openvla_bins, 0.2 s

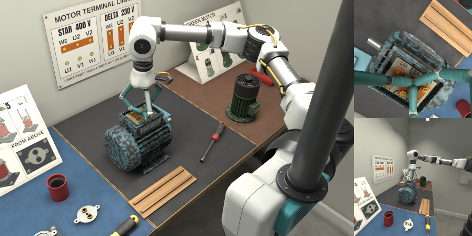R -112 1 1165, -5 76 65, -65 47 -60, 4, tips 0 -8 166, 7 4 167, -7 4 167. Base. Camera 947, 5 -76 -65

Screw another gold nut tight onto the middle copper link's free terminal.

129 127 128 132 61 71 7 128 125 129 132 132 130 123 130 130 128 128 128
